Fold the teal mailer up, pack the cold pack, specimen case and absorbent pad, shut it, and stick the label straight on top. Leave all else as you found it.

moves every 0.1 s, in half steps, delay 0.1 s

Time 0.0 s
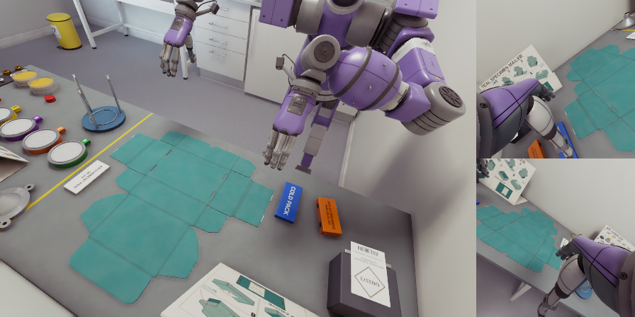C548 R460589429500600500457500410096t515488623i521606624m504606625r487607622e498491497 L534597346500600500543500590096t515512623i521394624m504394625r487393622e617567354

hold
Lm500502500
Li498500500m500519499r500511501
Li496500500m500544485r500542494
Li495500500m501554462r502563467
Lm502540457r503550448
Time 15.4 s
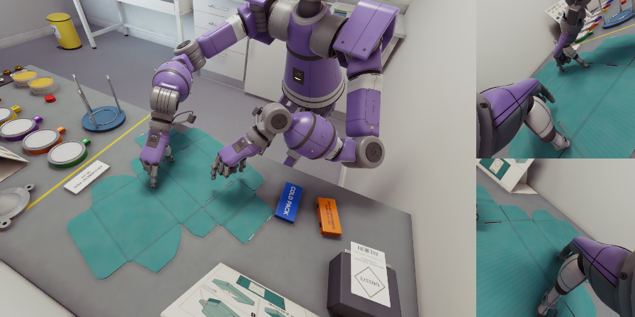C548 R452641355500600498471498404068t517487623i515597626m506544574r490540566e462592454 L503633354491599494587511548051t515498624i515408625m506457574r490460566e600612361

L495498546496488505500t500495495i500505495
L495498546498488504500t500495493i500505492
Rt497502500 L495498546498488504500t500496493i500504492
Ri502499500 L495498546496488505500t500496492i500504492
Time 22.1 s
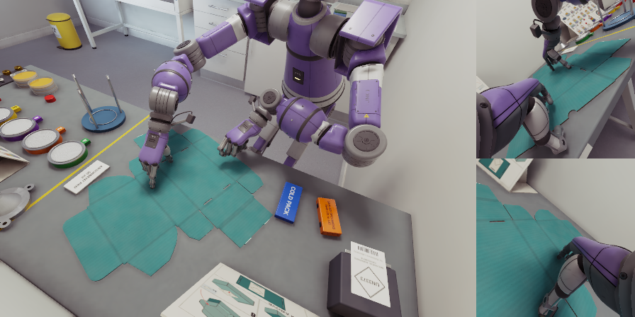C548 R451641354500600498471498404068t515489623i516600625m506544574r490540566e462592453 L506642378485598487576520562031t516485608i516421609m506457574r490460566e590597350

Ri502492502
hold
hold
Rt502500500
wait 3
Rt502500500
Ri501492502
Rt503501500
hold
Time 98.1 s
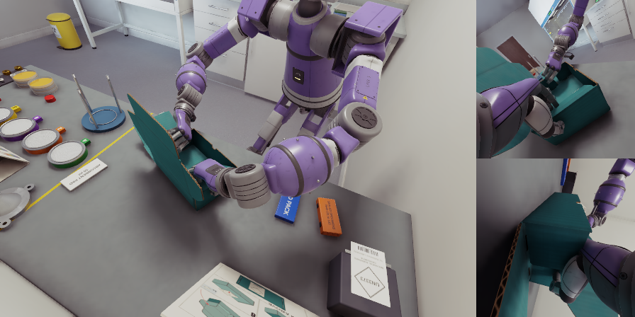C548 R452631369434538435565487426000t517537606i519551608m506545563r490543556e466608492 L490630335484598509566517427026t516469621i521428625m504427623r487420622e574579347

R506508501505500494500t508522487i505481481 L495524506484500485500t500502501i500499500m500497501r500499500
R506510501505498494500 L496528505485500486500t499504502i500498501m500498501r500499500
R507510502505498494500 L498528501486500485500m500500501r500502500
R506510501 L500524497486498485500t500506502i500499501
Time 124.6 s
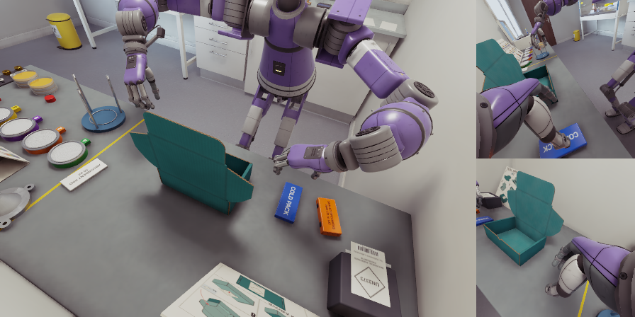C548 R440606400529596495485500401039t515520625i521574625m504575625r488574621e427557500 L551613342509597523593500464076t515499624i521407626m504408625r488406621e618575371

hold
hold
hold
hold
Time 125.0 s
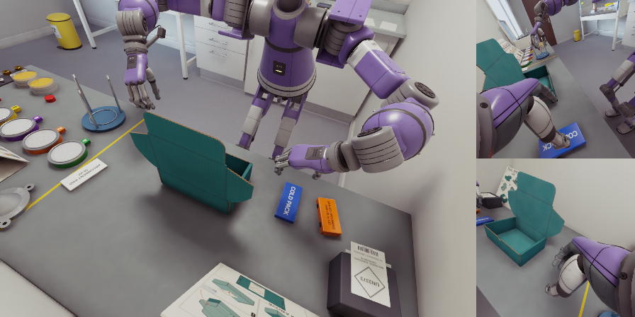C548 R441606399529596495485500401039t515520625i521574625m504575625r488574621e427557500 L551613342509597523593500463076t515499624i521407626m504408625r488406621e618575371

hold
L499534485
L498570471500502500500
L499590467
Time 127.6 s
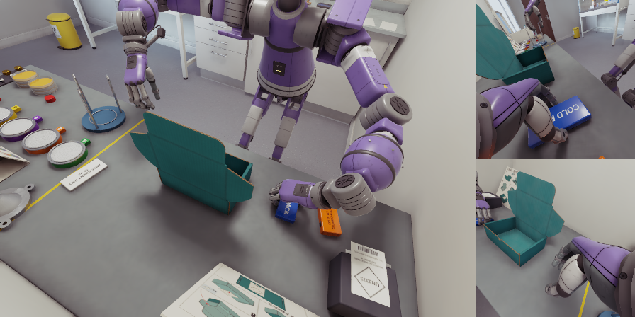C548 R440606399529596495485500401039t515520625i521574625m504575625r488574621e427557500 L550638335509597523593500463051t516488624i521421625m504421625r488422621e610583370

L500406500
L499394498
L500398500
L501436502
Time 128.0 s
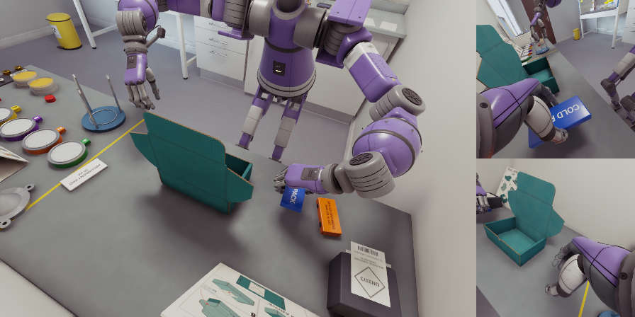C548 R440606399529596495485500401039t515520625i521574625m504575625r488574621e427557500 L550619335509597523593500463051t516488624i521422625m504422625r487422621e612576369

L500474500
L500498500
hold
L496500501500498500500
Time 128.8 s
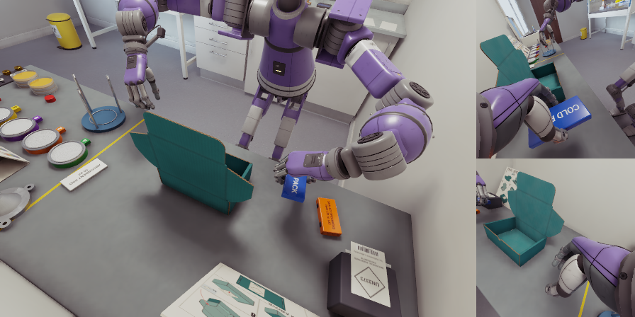C548 R440606399529596495485500401039t515520625i521574625m504575625r488574621e427557500 L547613336507597524596500473051t515488624i521422625m504422625r487422621e614574369

L457500511500458500500
L457498511498458501500
L457500511498460501500
L457500511501460502500
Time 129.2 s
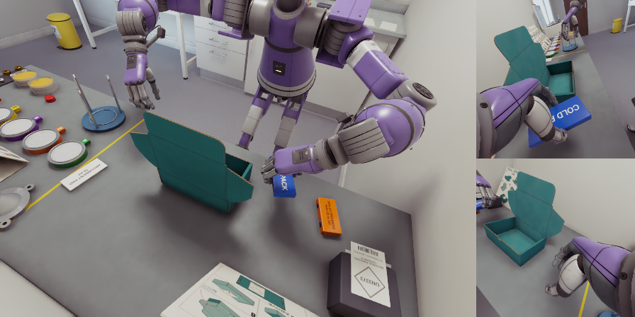C548 R440606399529596495485500401039t515520625i521574625m504575625r488574621e427557500 L537613339499597524600499505051t515488625i521422625m504422625r487422622e618575371

L455500512501458502500
L455498512500458500500e507492502
L455498512500460500500e499492498
L457498511501460502500e497492497
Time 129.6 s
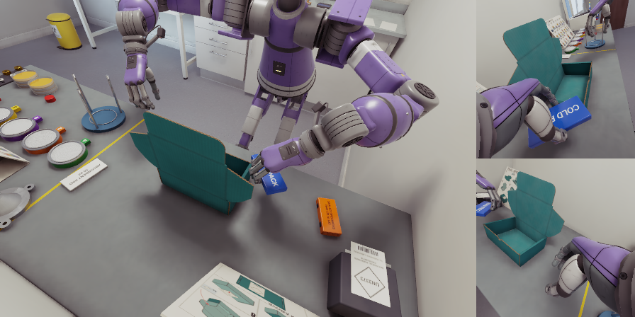C548 R440606399529596495485500401039t515520625i521574625m504575625r488574621e427557500 L527613341492597523594500533051t515488625i521422625m504422625r487422622e619574371

L456500514501458502500
L458498513500458500500
L456500514500458500500
L455500512500458500500
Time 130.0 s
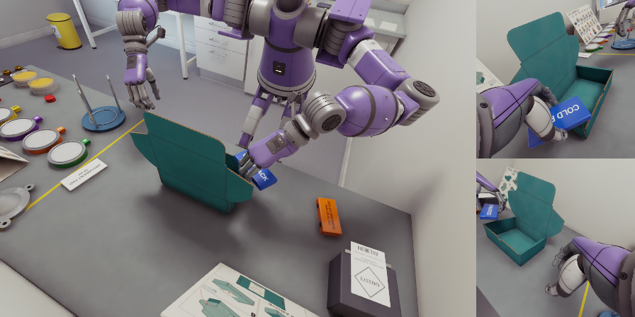C548 R440606399529596495485500401039t515520625i521574625m504575625r488574621e427557500 L518613343486597520581500559051t515488625i521422625m504422625r487422622e616574370

L452500513500460500500
L446500515500460500500
L431502521500464500500
L417504523500468500500
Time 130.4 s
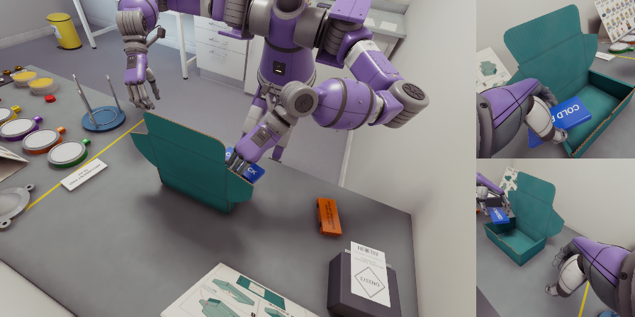C548 R440606399529596495485500401039t515520625i521574625m504575625r488574621e427557500 L508613346481597515561500579051t515488625i521422625m504422625r487422622e605576367

L411512525500470500500e401510491
L413524525500474500500e404514498
L435550519500482500500e428526507
L462576512e460538512
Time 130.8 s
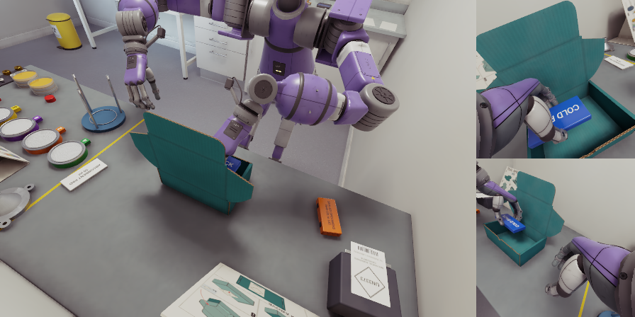C548 R440606399529596495485500401039t515520625i521574625m504575625r488574621e427557500 L490617351478597511545500590051t515488625i521422625m504422625r487422622e586579367

L485592505e486544514
L494594502e497546514
L499572503e500536513
L501550502498500501500t500489499i500505500m501503500e501524510
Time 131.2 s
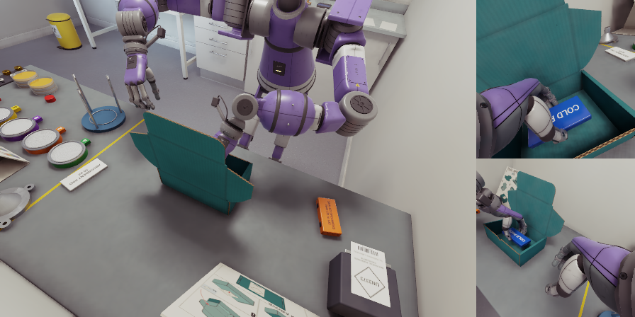C548 R440606399529596495485500401039t515520625i521574625m504575625r488574621e427557500 L487633352478597511543499590051t515488625i521422625m504422625r487422622e584586369

L502522499t500496500i500502500m500501500r500501500
L502510499t500501500i500499500m500499500r500499500
Lt500501500i500499500
Lt500502500i500498500m500498500r500498500
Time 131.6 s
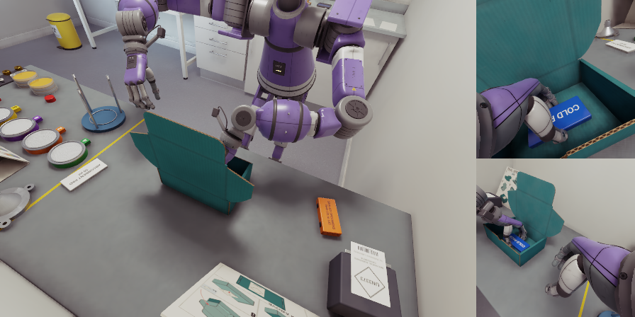C548 R440606399529596495485500401039t515520625i521574625m504575625r488574621e427557500 L487640352478597510543500590055t515490625i521420625m504420625r487421622e584589370

Lt500502500i500498500m500497500r500497500
Lt500505500i500494500m500493500r500492500
Li500493500m500493500r500490500
Li500494500r500491500
Lt500501500
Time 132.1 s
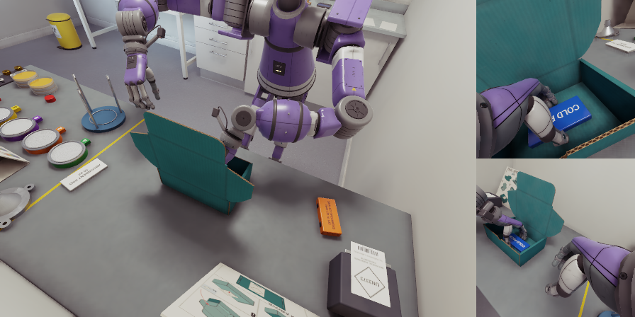C548 R440606399529596495485500401039t515520625i521574625m504575625r488574621e427557500 L487640352478597510543500590066t515495625i521414625m504413625r487412622e584589370

L500492500m500498500r500499500
L500454500r500501500
L501414497r500502500
L507396495e508448482
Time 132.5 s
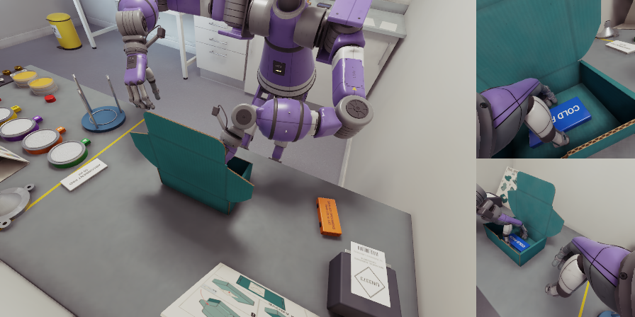C548 R440606399529596495485500401039t515520625i521574625m504575625r488574621e427557500 L487634352478597510543500590068t515495625i521412625m504411625r487410622e584586369

L518406496500502500500i500499500e517448483
L538428488500514500500
L559452481502528499500
L580476474502536499500
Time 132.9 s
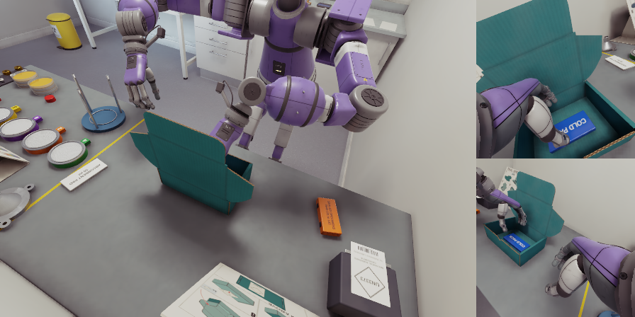C548 R440606400529596495485500401039t515520625i521574625m504575625r488574621e427557500 L492617350478597511548501588069t515495625i521411625m504411625r487411622e593577366

L594490471500540500500t500501500m500499500r500499500
L601498468500540500500
L601498468502540499500
L599498469502540499500e583484523
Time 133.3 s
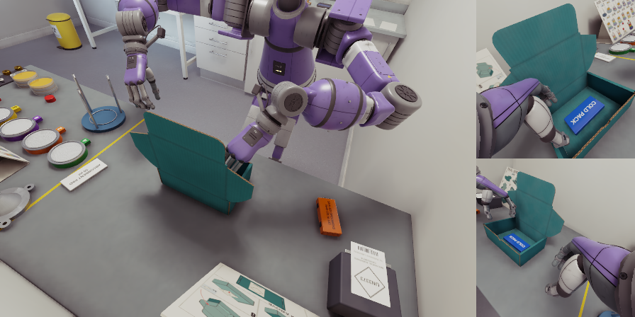C548 R440606399529596495485500401039t515520625i521574625m504575625r488574621e427557500 L511614344483597517570500571070t515496625i521411625m504410625r487410622e613575369

L599500469500540500500i500499500e570486524
L599500469500540500500e559490523
L599500469500540500500e549496523
L601500468500540500500e539496520
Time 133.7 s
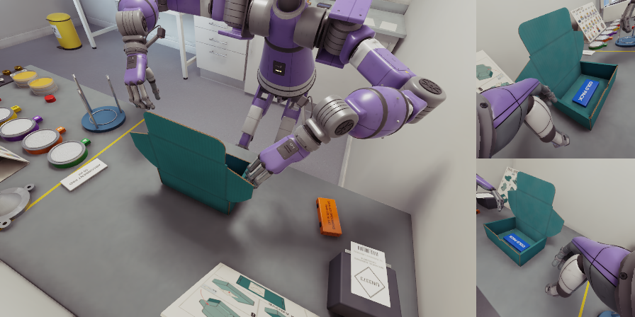C548 R440606400529596495485500401039t515520625i521574625m504575625r488574621e427557500 L532614338488597521587500549070t515496625i521410625m504410625r487410622e626573374

L599498469500540500500t500501500m500499500r500499500
L600500471501542497500
L600500471499542498500
L599500469500542500500
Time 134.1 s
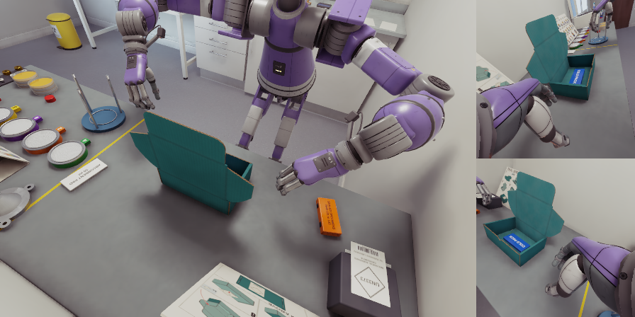C548 R440606399529596495485500401039t515520625i521574625m504575625r488574621e427557500 L553614332494597524597500522072t515497625i521410625m504410625r487409622e630572377

L597500469500540500500i500499500r500499500
L588510473499538498500
L577526477499534498500
L548560485501522497500
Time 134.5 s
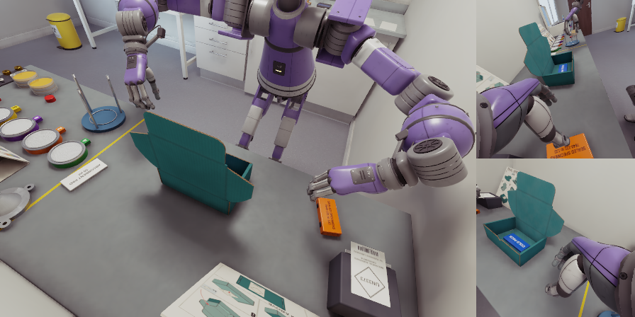C548 R440606399529596495485500401039t515520625i521574625m504575625r488574621e427557500 L572615326500597524600501495072t515497625i521409625m504410625r487409622e627573375

L523582492e485518499
L506564498e492516501
hold
L498502501
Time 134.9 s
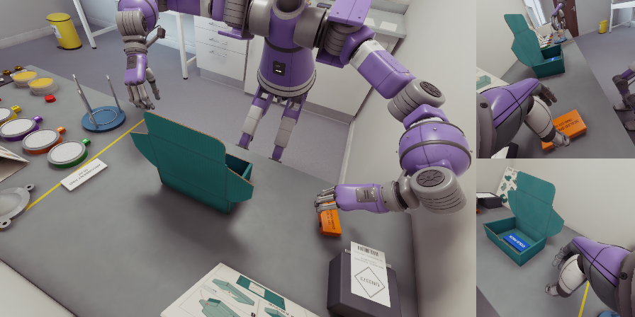C548 R440606399529596495485500401039t515520625i521574625m504575625r488574621e427557500 L577627325503597525599500489072t515497625i521409625m504410625r487409622e625576374

hold
L500506500
L502534499
L503564497
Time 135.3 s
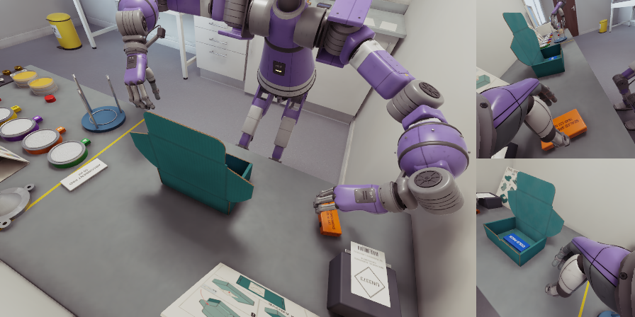C548 R440606399529596495485500401039t515520625i521574625m504575625r488574621e427557500 L577628325503597525599500489072t515497625i521409625m504410625r487409622e624577374

L501566497
L499550498
L500524500
hold
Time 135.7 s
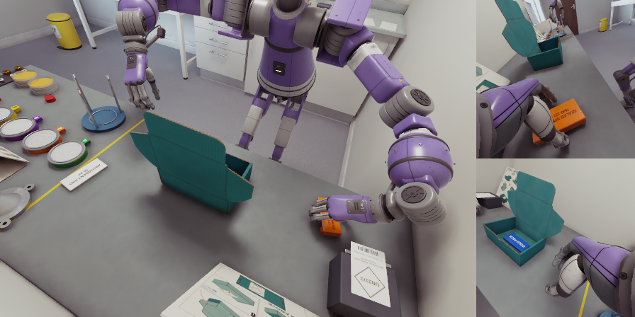C548 R440606399529596495485500401039t515520625i521574625m504575625r488574621e427557500 L577640324503597525599500489072t515497625i521409625m504410625r487409622e621582374

hold
Lt500499500i500503500m500503500r500503500
Lt500493500i500509500m500508500r500508500
Lt500490500i500512500m500512500r500512500
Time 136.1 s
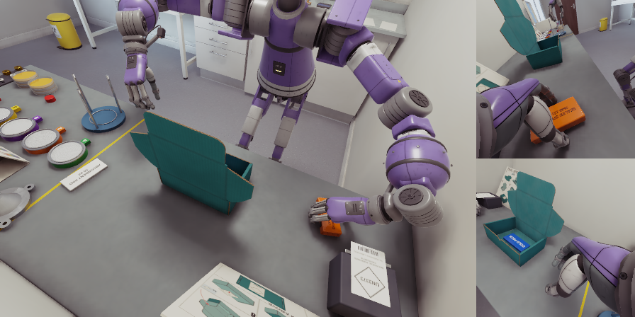C548 R440606399529596495485500401039t515520625i521574625m504575625r488574621e427557500 L577640324503597525599500489067t515495625i521413625m504413625r487412622e621582374

Lt500490500i500512500m500512500r500512500
Lt500490500i500505500m500505500r500505500
Lt500498500i500501500r500505500
Lt500498500i500502500r500505500
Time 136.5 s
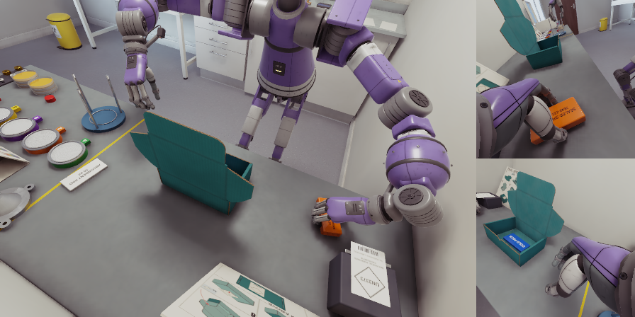C548 R440606399529596495485500401039t515520625i521574625m504575625r488574621e427557500 L578640324503597525599500489050t515486625i521422625m504422625r487422622e621582374

Lt500493499i500506499m500503499
L500498500t500489498i500507499m500504499r500501500
L500478500r500501500
L500454500t500486498i500508499m500505499
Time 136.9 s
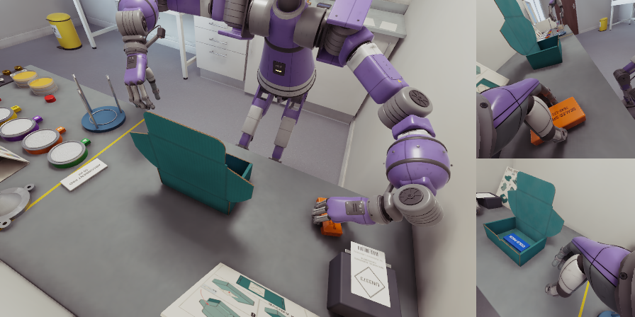C548 R440606399529596495485500401039t515520625i521574625m504575625r488574621e427557500 L577639324503597525599500489048t515486624i521424625m504423625r487424622e622581374

L500424500i500509499
L500406500r500502499e519458500
L500394500
L500402500500500500500
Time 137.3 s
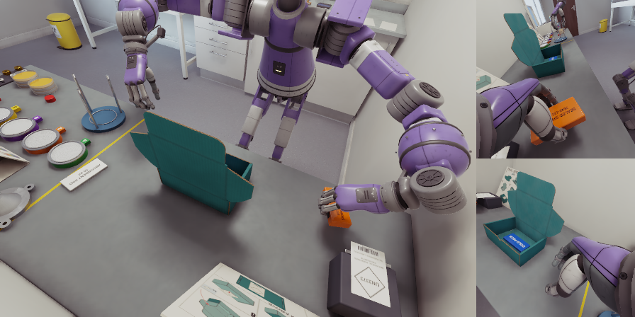C548 R440606399529596495485500401039t515520625i521574625m504575625r488574621e427557500 L578621324503597525599500489047t515486624i521424625m504424625r487424621e625574374

L500436500
L500476500
hold
hold
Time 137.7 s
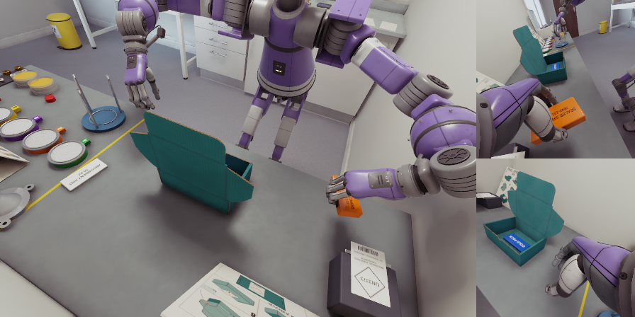C548 R440606399529596495485500401039t515520625i521574625m504575625r488574621e427557500 L577613324503597524599500489047t515486624i521424625m504424625r487424621e626571374

L465500510500484500500
L430500523500468500500
L411500530500460500500
L413500529501460502500e522498513
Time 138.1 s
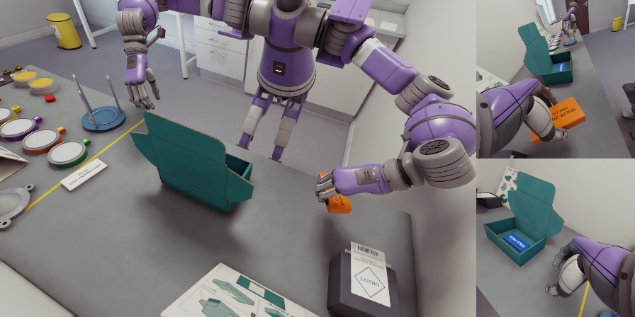C548 R440606400529596495485500401039t515520625i521574625m504575625r488574621e427557500 L566613328499597525600499506047t515486624i521424625m504424625r487424621e629572376

L412500527501458502500
L412500527499458503500
L408500529498458501500
L411500530500460500500
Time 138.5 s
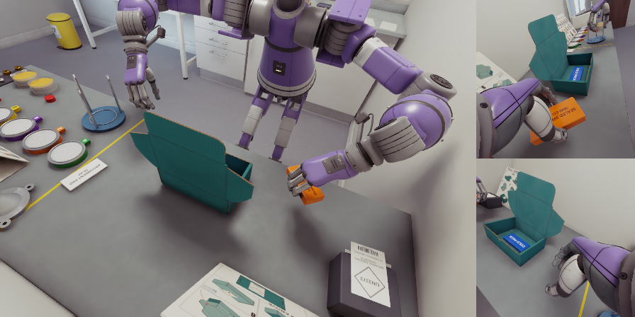C548 R440606399529596495485500401039t515520625i521574625m504575625r488574621e427557500 L548613333492597523594499535047t515486624i521424625m504424625r487424621e631572377

L409500530501458502500
L411500530501458502500
L409500530499458503500e460498478
L412500527500458500500
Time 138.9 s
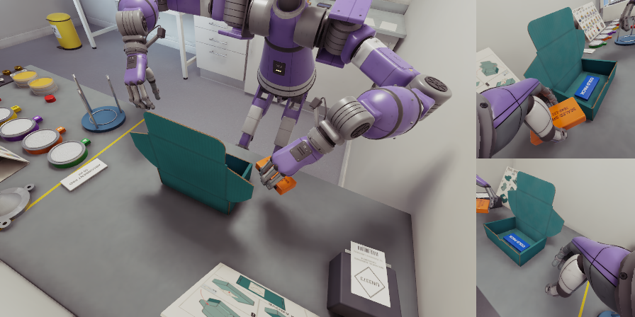C548 R440606399529596495485500401039t515520625i521574625m504575625r488574621e427557500 L532613339486597520582500557047t515486624i521424625m503424625r487424621e627572375

L412500527500458500500
L410500528501460502500
L406502529501462502500
L403502531500466500500
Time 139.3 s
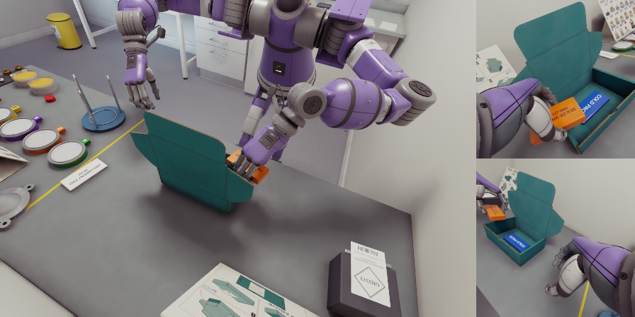C548 R440606399529596495485500401039t515520625i521574625m504575625r488574621e427557500 L510614345480597515560500580047t515486624i521424625m503424625r487424621e609574368

L398504530500472500500e392506483
R497500499500498500500t500498500i500502500m500501500r500502500 L396510531498476501500e388506491
R487504492497486503500m500502500 L417532523498482501500e409518501
R476508485496472508500m500501500 L442558516500488500500e437532508
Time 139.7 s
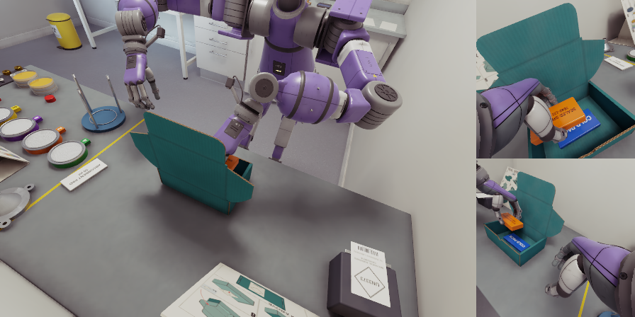C548 R439606399528596496489499401042t515519625i521575625m504576626r488576621e427557500 L491616351478597511545500589047t515486624i521424625m503424625r487424621e588576366

R468510482497464510500t500497500i500503500m500503500r500503500 L469582509e468542511
R466510482497464510500t500498500i499502500m500501500r500502500 L491586503e492544513
R466510482495462510500t500496500i499504500m500503500r500504500 L502574499e502536512
R468512482496462512500t500498500i500501500m500501500r500501500 L502548499t500490499i499506499m501503500r501501500e501524508
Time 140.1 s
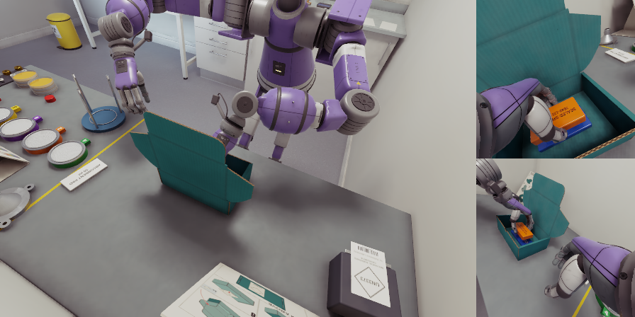C548 R432608395522597500514497401047t515516625i521578625m504578626r488579621e425556492 L487632352478597511543500590047t515486624i521424625m503424625r487424621e584585369

R468512482496462512500t500496500i500504500m500504500r500504500 L500526500t500497500i500502500m500501500r500501500e499512504
R466510482496464512500t500498500i500501500m500502500r500501500 L501504502t500501500i500499500m500499500r500499500
R466510482495464510500t501496500i500504500m500504500r500504500 L500456500t500501500
R466510482495464510500t501498500i500502500m500502500r500502500 L502416499
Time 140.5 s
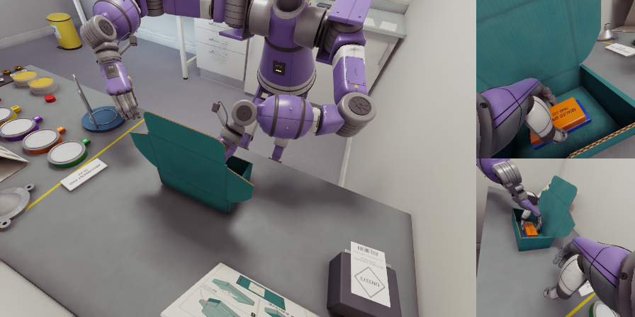C548 R426610392515599502537496407053t514513625i521581626m504581626r488581621e425557485 L487635352478597511543500590050t515488624i521423625m504423625r487423621e584586369

R469512484498462511500t500495500i500505500m500504500r500505500 L513400502i500499500m500499500r500499500
R469510484498462511500t500498500i500502500m500502500r500502500 L530414506502500499500t500502500i500498500m500498500r500497500e527454486
R468510482496462512500t500495500i500504500m500504500r500504500 L557436510506500498500e549462489
R466510482495464510500 L579458514509500497500t500498500e573474495
